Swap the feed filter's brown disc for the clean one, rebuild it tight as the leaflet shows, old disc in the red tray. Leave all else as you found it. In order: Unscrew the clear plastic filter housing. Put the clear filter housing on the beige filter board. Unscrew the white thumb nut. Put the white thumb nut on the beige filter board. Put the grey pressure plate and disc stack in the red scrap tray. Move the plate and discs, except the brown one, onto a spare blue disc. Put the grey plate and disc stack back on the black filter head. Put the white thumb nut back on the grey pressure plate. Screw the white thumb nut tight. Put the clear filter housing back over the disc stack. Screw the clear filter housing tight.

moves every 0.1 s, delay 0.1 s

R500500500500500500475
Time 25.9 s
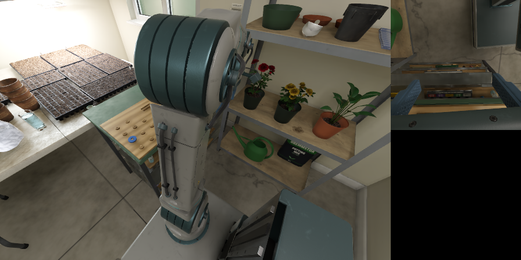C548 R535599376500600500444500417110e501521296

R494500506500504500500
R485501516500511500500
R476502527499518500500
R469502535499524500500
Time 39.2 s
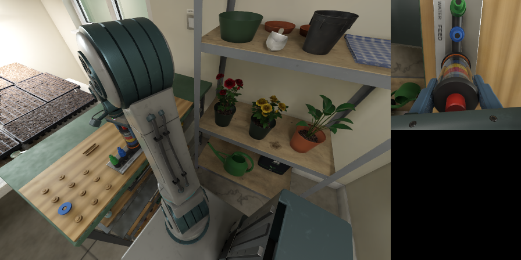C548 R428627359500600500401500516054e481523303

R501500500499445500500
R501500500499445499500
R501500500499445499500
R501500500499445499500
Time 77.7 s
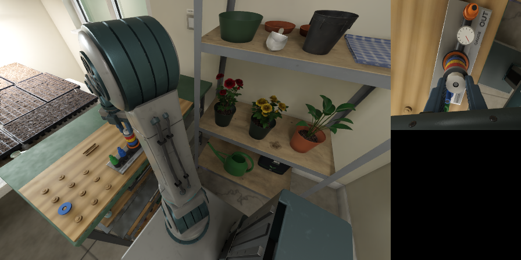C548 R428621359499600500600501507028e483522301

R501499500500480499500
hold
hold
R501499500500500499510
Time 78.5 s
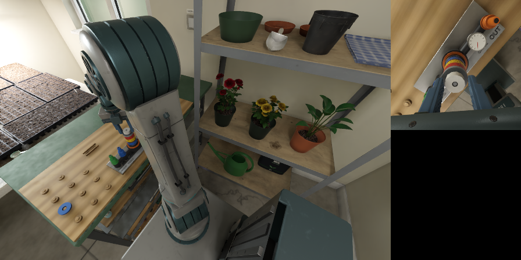C548 R429621359500600500597500524037e483522301

R500500500500523500500
R500500500500542500500
R500500500500551500500
R500500500501553500500
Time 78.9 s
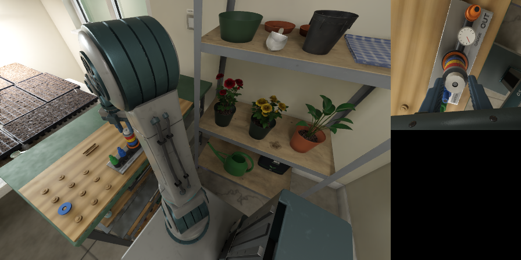C548 R428621359500600500596500472037e483522301

R500500500501554500500
R500500500500554500500
R500500500500554500500
R500500500500553500500
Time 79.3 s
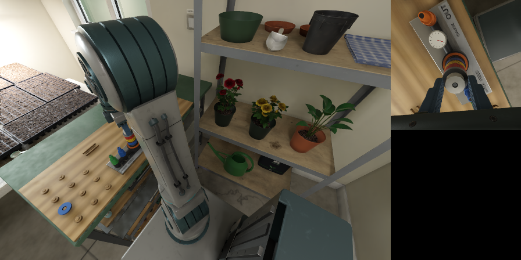C548 R428621359500600500546500411037e483522300

R501500500500553500500
R500500500500553500500
R500500500500553500500
R500500500500554500500
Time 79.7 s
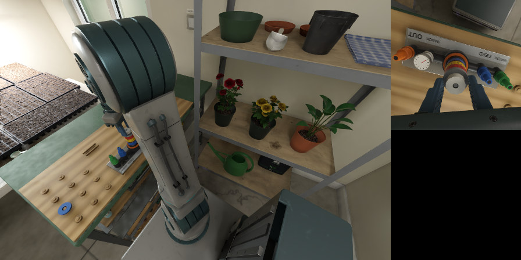C548 R428621359500600500468500405037e482522300

R501500501500554500500
R500500500500553500500
R500500500500553500500
R500500500500553500500
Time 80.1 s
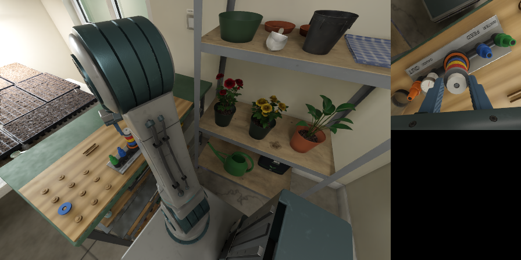C548 R429621359500600500410500457037e482522300

R500500501500554500500
R500500500500554500500
R500500500500553500500
R500499500501553500500
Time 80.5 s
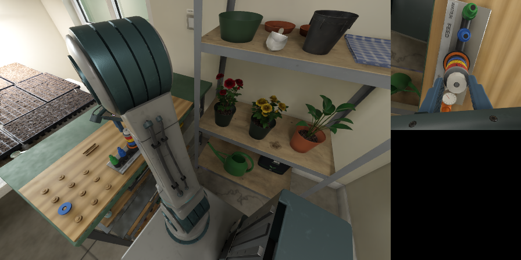C548 R429621359500600500407500536037e481523299

R500500500501553500500
R500500500500553500500
R501500500500554500500
R500500501500554500500
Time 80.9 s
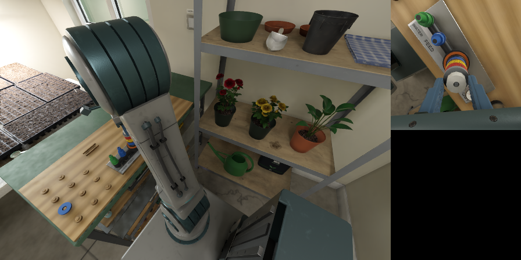C548 R429621359500600500461500592037e481522299

R500500500500553500500
R500500500500550500500
R500500500500531500500
R500500500500511500500
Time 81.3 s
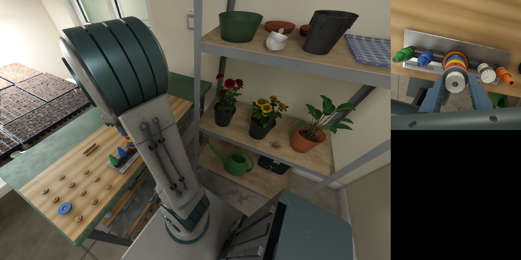C548 R429621359500600500526500596037e480523299

hold
hold
R500500500500499500463
hold
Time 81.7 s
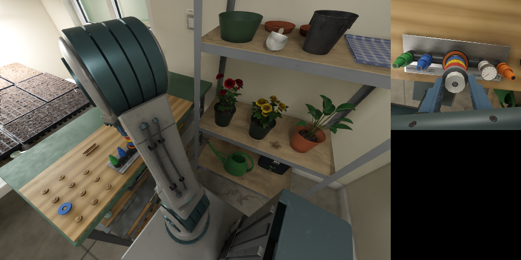C548 R429621359500600500528500596028e480523299

hold
hold
R500500501501497500500
R500500501500478500500
R500500501500458500500
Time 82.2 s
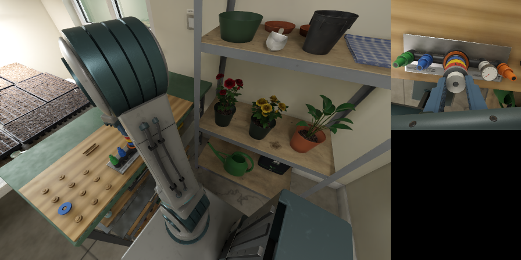C548 R429621359500600500522500598028e480523299

R500500501500448500500
R500500500500446500500
R500500500500446500500
R500500500500447500500
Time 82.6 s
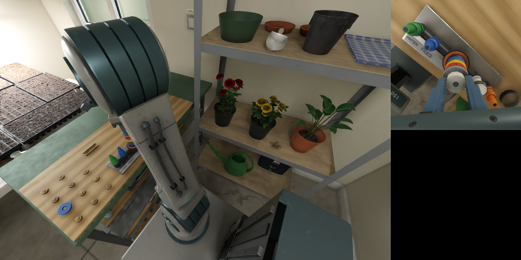C548 R429621359500600500448500585028e480523299

R500500499500447500500
R501500499499446500500
R501500499499446500500
R501500499499447500500
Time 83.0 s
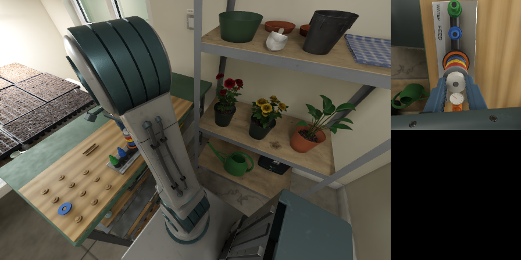C548 R428621359500600501402500521028e481522299

R501500499499447500500e504500503
R501500498499447500500
R502500498499446499500
R502500498499446499500
